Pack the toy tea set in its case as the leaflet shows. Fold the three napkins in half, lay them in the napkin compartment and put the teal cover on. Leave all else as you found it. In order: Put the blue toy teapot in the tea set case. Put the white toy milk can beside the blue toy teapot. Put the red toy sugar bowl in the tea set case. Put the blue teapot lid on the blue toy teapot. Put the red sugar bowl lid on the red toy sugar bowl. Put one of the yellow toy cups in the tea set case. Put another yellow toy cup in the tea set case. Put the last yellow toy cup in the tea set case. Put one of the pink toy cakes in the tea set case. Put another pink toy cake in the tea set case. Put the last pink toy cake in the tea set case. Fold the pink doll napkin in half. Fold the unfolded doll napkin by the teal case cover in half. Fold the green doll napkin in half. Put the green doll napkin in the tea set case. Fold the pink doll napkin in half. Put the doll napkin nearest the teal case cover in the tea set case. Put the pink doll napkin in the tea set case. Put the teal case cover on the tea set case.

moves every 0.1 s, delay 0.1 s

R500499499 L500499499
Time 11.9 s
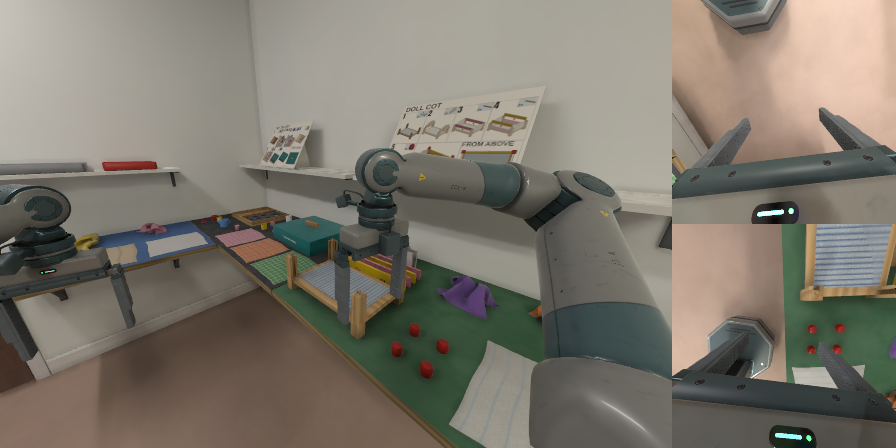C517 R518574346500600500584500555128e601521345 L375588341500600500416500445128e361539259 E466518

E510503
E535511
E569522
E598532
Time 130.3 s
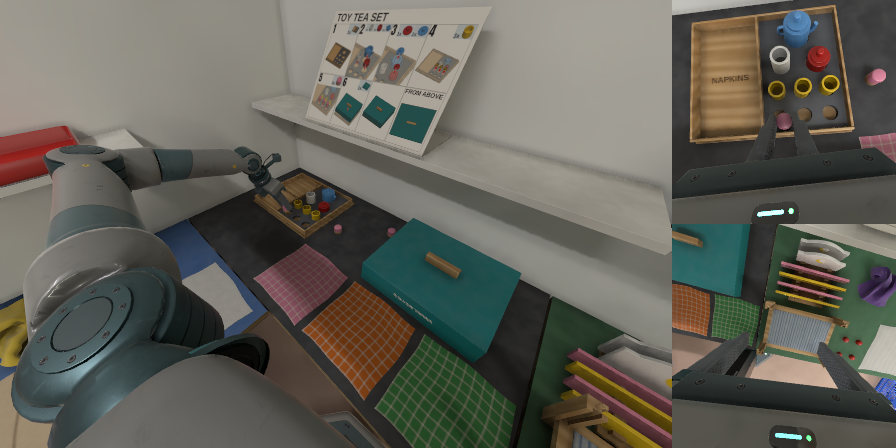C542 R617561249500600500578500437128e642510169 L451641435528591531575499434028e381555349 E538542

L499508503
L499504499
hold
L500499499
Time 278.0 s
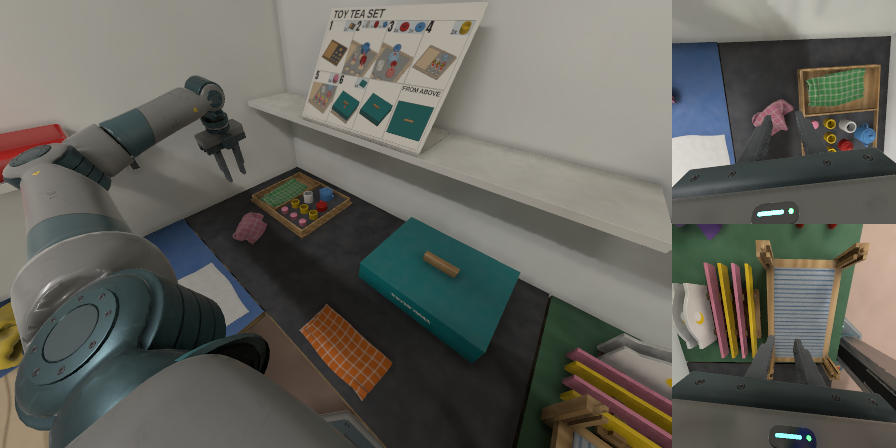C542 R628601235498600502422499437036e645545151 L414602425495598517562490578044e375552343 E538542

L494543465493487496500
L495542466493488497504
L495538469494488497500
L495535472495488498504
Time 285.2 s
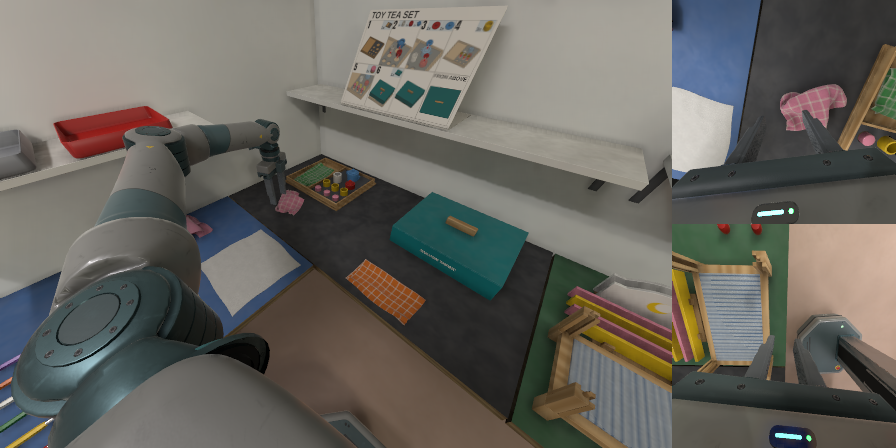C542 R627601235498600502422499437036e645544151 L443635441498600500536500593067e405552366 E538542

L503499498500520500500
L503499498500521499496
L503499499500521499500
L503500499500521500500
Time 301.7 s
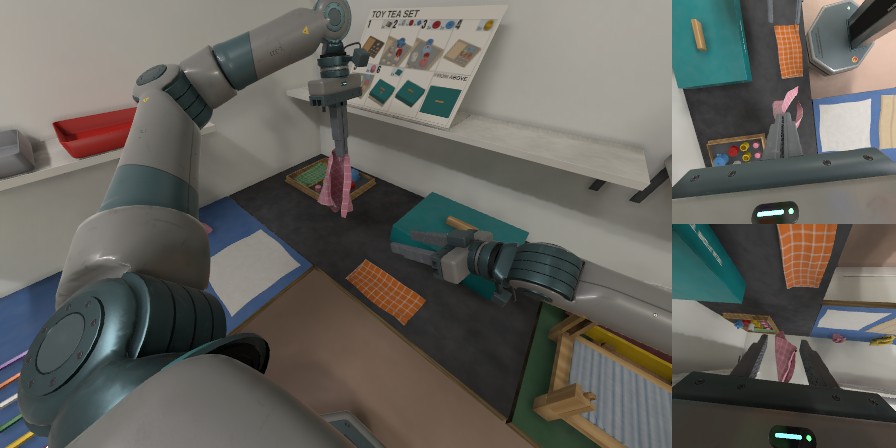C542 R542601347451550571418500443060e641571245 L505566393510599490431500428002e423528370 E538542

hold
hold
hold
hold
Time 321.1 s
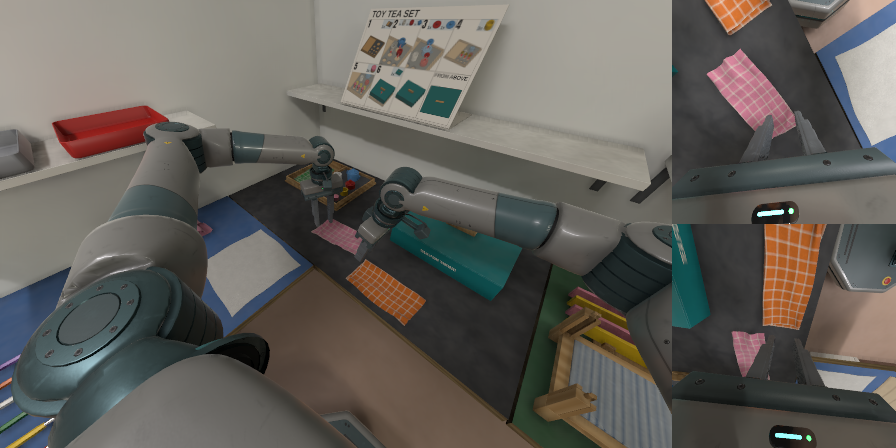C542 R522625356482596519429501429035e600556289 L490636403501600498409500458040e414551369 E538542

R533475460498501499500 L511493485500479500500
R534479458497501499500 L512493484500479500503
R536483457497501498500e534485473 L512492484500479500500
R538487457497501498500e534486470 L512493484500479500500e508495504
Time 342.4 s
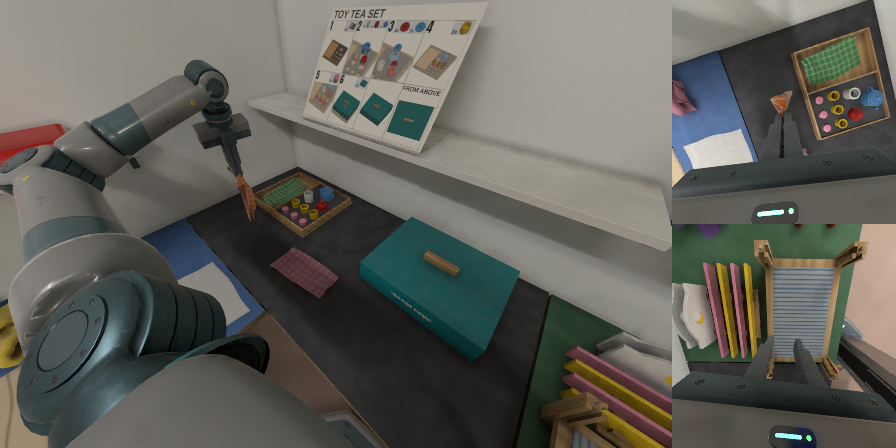C542 R627601235498600502422500438036e646548152 L422591413491598520580495559003e373553341 E538542

L490499523502495498500
L488500531503493498500
L486500536503492497500
L486499538503492497500
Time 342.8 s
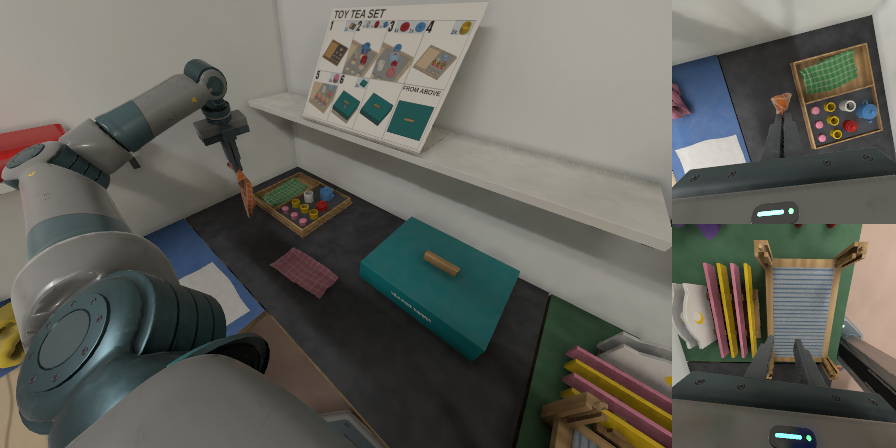C542 R627601235498600502422500438036e646548152 L419591422493597521576492564003e375552343 E538542

L487499538504492497500
L490499537504493496500
L501499536506495494500
L514498536508498492500
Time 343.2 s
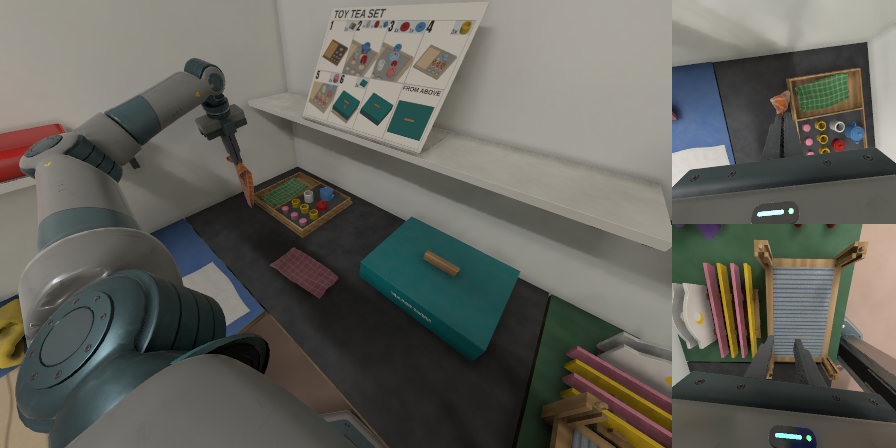C542 R627601235498600502422500438036e646548152 L415591436495597524569486571003e379550347 E538542

L523498535510500490500
L527498535510500489500
L527499534511500489500
L527500533511501488500
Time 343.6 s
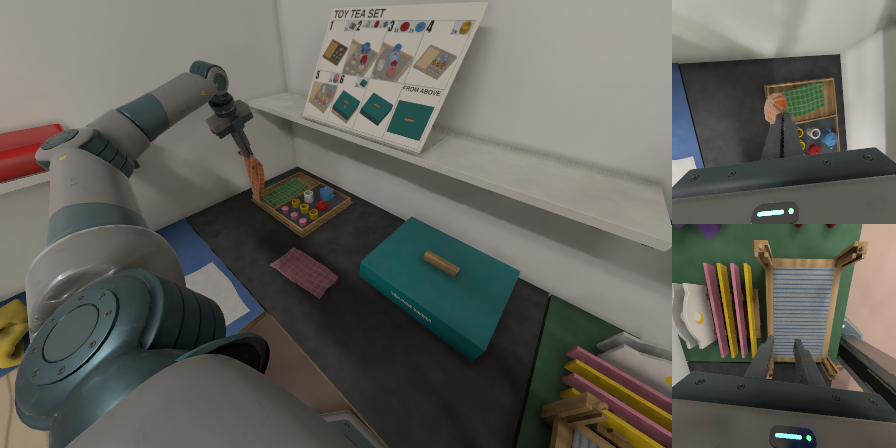C542 R627601235498600502422500438036e646548152 L423591449507594533566470569003e383549351 E538542

L526501531513501487500
L526502529514501485500
L526502527515501484500
L526503526515502483500
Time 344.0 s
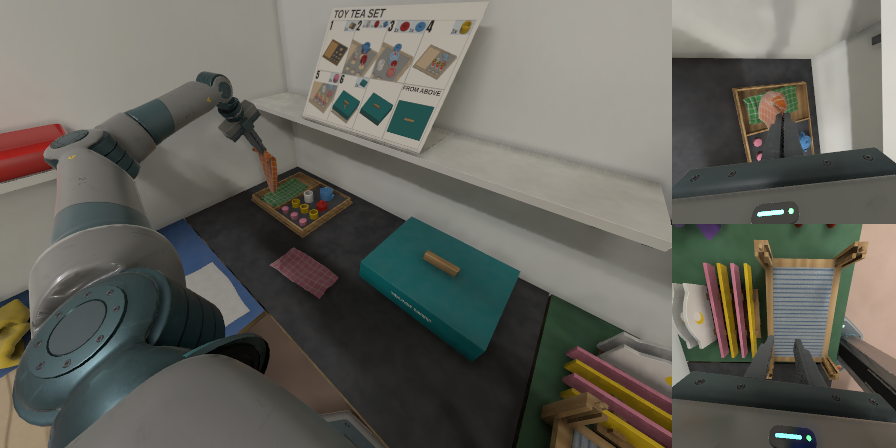C542 R627601235498600502422500438036e645548152 L433593460522586546560450563003e384550352 E538542

L527503526515502483500
L527504527515502483500
L527503526514503484500
Re500500501 L526503525514503484500e506503506
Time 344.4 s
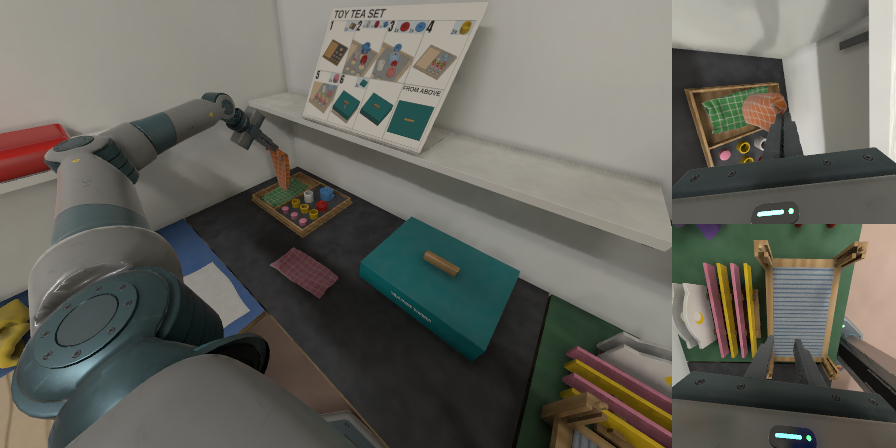C542 R627601235498600502422500438036e646548152 L443595470539570559549429551003e384552351 E538542

L524502524513503485500
L522501522512503486500
L520502521511504488500
L520502521511504488500
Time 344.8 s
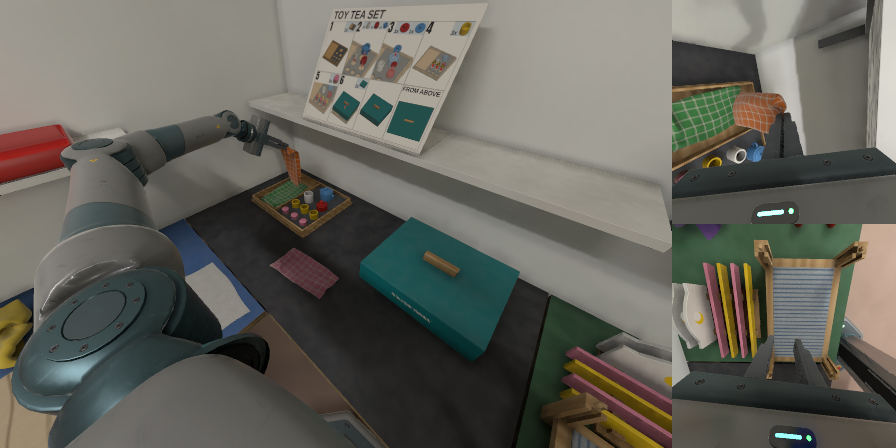C542 R627602235498600502422500438036e646548152 L451596479553553566537415538003e386554354 E538542

L520502522511503488500
L520502521510503488500
L517502518508503490500
L512501513507502492500
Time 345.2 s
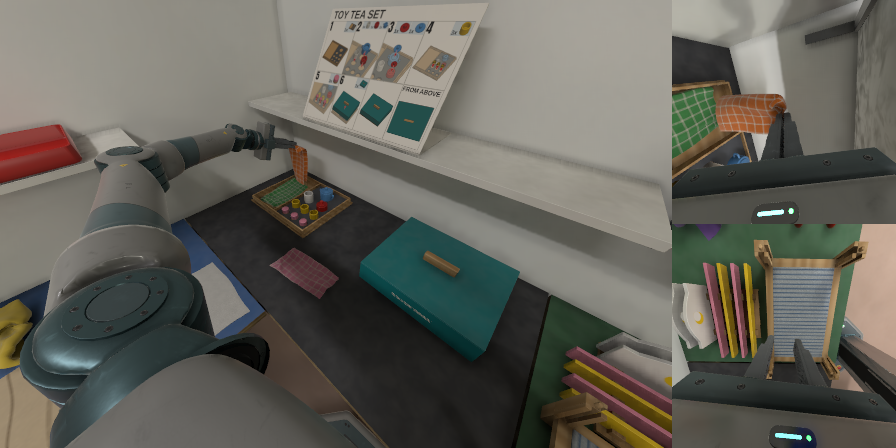C542 R627602235498600502422500438036e645548152 L459598487563536569525407526003e393560359 E538542

L507499507
hold
hold
hold
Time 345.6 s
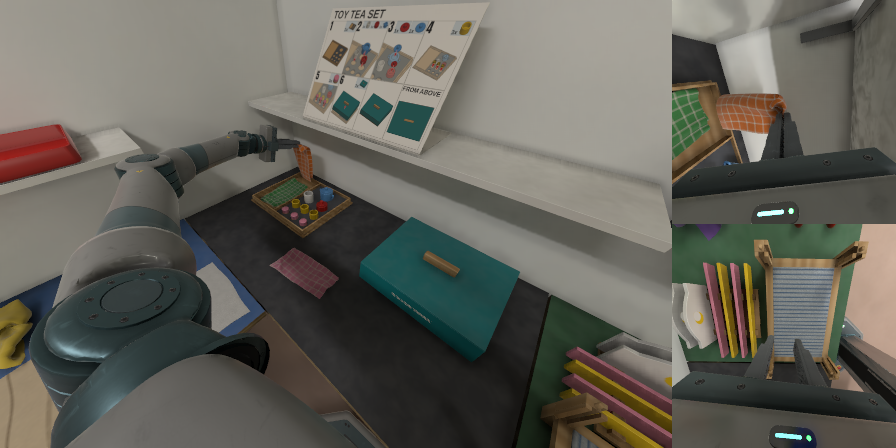C542 R627602235498600502422500438036e645548151 L461598490566529569520404521003e397565361 E538542

hold
hold
hold
hold
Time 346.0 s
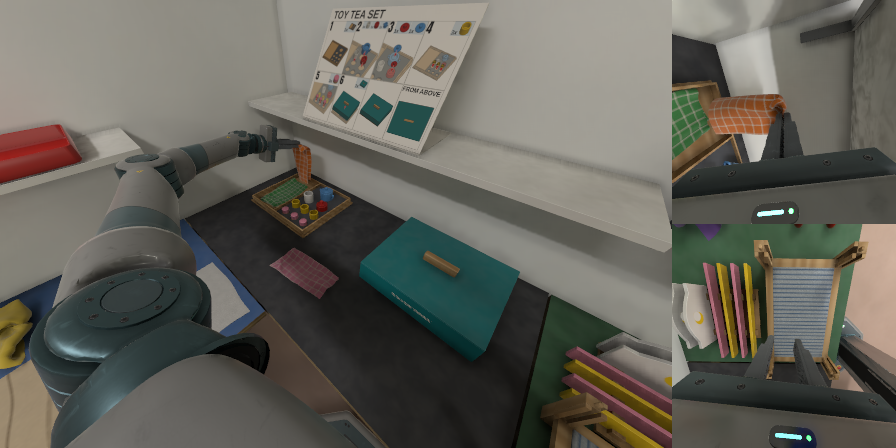C542 R627602235498600502422500438036e645548151 L461598490566529569520404521003e397565361 E538542

hold
hold
hold
hold
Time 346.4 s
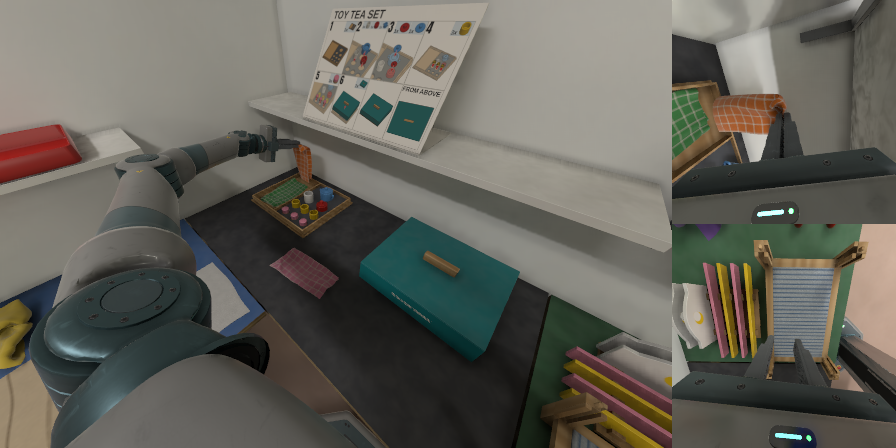C542 R627602235498600502422500438036e645548151 L461598490566529569520404521003e397565361 E538542

hold
hold
hold
hold
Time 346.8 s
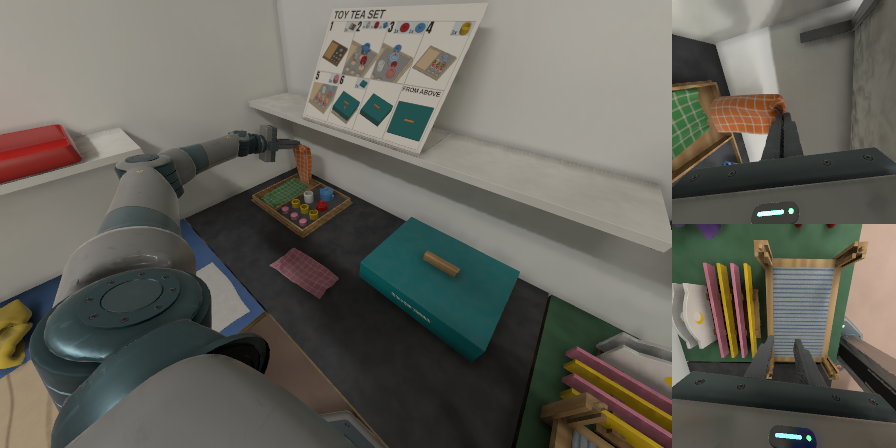C542 R627602235498600502422500438036e645548151 L461598490566529569520404521003e397565361 E538542

hold
hold
hold
hold
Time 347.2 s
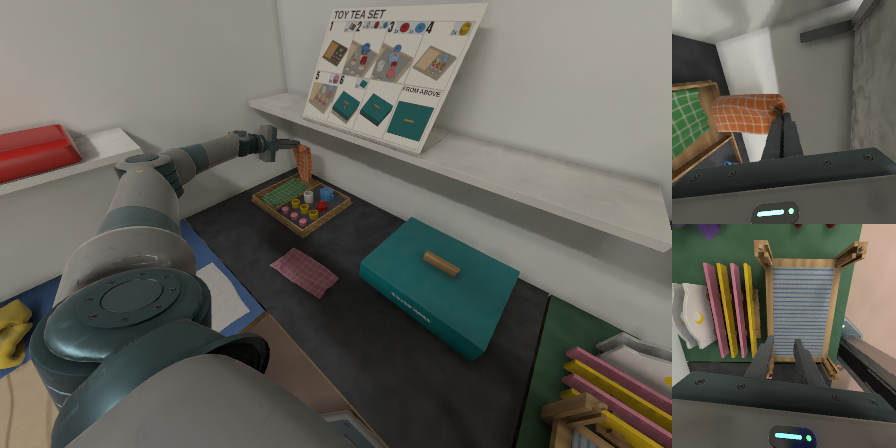C542 R627602235498600502422500438036e645548151 L461598490566529569520404521003e397565361 E538542

hold
hold
hold
hold
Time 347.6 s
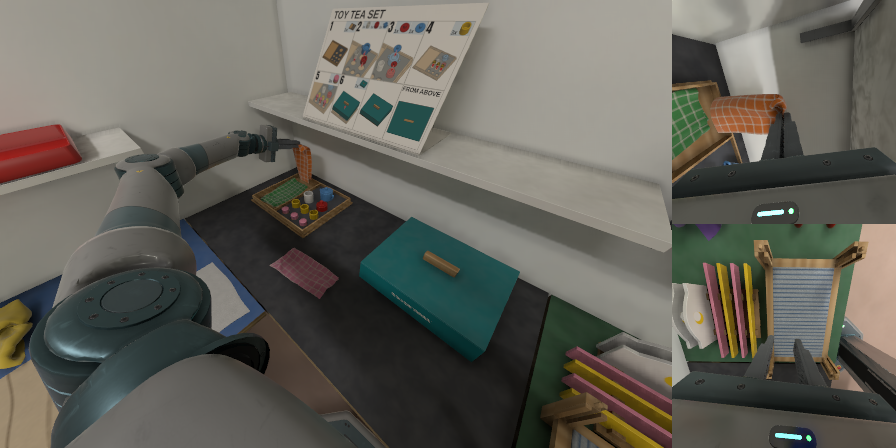C542 R627602235498600502422500438036e645548151 L461598490566529569520404521003e397565361 E538542

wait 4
L500500496
L500501494
L500504493
L502506494499500501500
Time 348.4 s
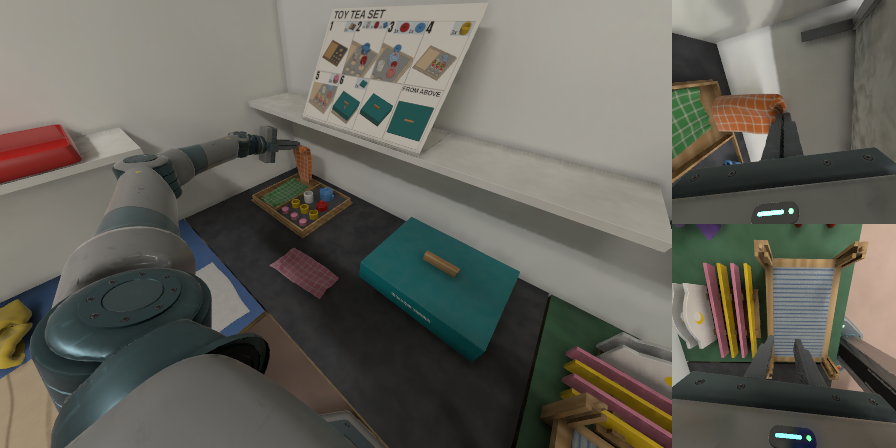C542 R627602235498600502422500438036e645548151 L461599489566530569520404521003e397565360 E538542

L504510498498500502500
L505511501497500503500
L501512499495500505500
L494511493493500507500
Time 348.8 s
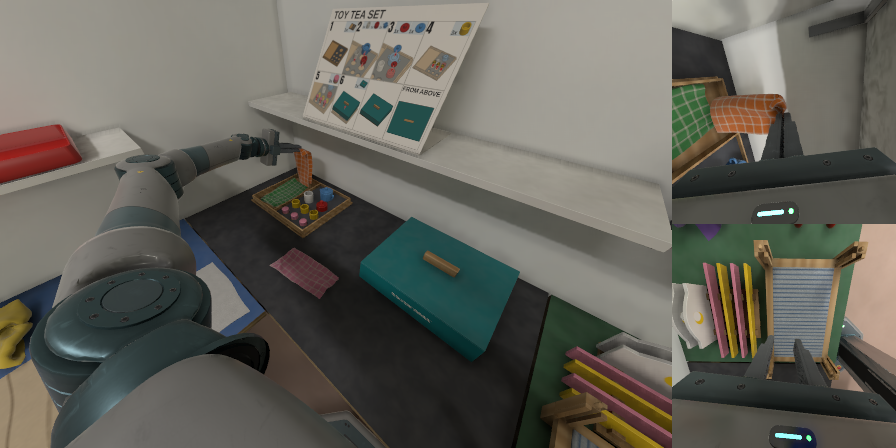C542 R627602235498600502422500438036e645548151 L463603489565533569523406524003e397565361 E538542

L487510486491499509500
L482510482489499511500
L480512481489498511500
L481515481489498511500
